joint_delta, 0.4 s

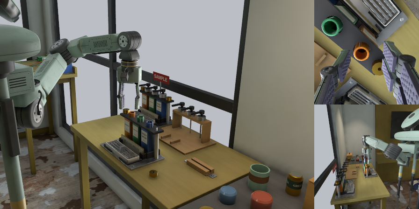R joints -34 114 67 113 58 100 64, 556 -198 167, 0 0 -100, -48 88 0, 46. Torso joints 561. Camera -271 -987 545, 75 59 -32, 62 -78 2

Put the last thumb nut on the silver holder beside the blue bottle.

R653513524475503485046500
